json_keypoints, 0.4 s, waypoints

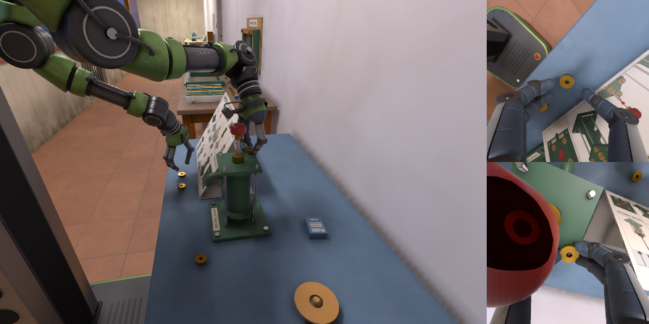R 529 45 948, -1 1 -100, -39 92 1, 18, tips 0 -17 144, 12 18 146, -12 17 145. L 313 291 780, 0 0 -100, 78 63 0, 40, tips 0 29 146, 12 -28 146, -12 -28 147. Base. Camera 378 -580 1259, 18 86 -49, 98 -20 1
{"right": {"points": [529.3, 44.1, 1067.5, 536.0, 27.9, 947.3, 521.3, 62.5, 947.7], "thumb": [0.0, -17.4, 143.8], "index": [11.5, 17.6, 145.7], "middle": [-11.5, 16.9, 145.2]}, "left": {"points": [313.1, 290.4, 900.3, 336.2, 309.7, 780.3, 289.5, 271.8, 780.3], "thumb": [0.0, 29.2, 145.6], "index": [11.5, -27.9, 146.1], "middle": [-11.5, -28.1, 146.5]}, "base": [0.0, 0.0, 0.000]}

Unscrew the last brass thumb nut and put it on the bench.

{"right": {"points": [529.6, 46.8, 1068.8, 540.5, 44.2, 948.8, 518.5, 49.2, 948.8], "thumb": [0.0, 11.7, 127.9], "index": [11.5, -6.6, 134.7], "middle": [-11.5, -4.7, 135.6]}, "left": {"points": [312.9, 290.8, 902.8, 335.6, 309.9, 782.7, 289.1, 272.1, 782.8], "thumb": [0.0, 29.1, 145.7], "index": [11.5, -28.0, 146.0], "middle": [-11.5, -28.2, 146.5]}, "base": [-0.1, 0.1, 0.000]}
